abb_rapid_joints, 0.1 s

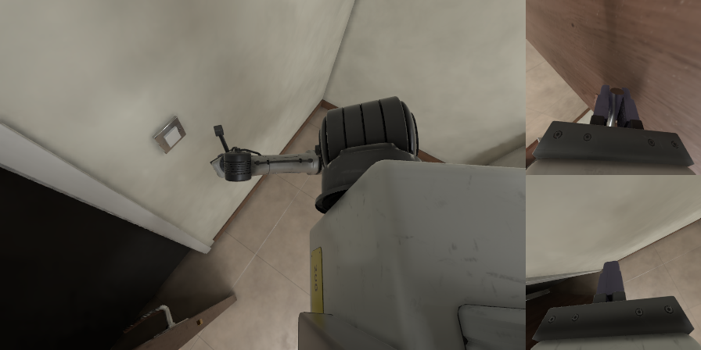R joints -24 24 2 127 -12 -82 62, 321 -411 1055, 41 -49 -77, -76 -65 0, 0. L joints 6 43 -36 102 69 -40 52, 429 200 1008, 35 -65 -67, 40 -54 74, 16. Torso joints 620. Base. Camera 164 -59 1746, 3 -40 -91, -100 -7 0
T_ROB_R: MoveAbsJ [-23.9,24.0,2.3,127.3,-11.6,-82.0,61.6], vmax, fine, tool0;
T_ROB_R: g_MoveTo 0.0;
T_ROB_L: MoveAbsJ [6.3,43.4,-36.3,102.4,69.4,-40.5,52.5], vmax, fine, tool0;
T_ROB_L: g_MoveTo 15.8;
Set_torso [619.8];
Set_base [0.0,0.0,0.0];

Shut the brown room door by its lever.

T_ROB_R: MoveAbsJ [-23.5,22.7,-0.2,130.4,-19.6,-82.8,62.3], vmax, fine, tool0;
T_ROB_L: MoveAbsJ [9.6,36.7,-37.7,97.6,67.3,-42.5,57.7], vmax, fine, tool0;
T_ROB_L: g_MoveTo 0.1;
